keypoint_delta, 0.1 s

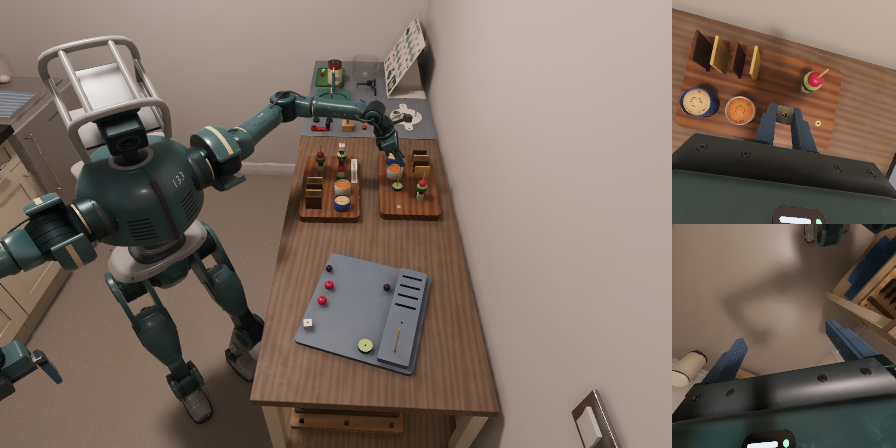R -580 778 332, 0 100 0, 72 0 70, 110. L 231 858 1201, 50 87 -1, -4 1 -100, 20. Base. Camera 1011, 0 70 72, 100 0 0

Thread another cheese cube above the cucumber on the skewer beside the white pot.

L500511500500500504500500495 B500500500
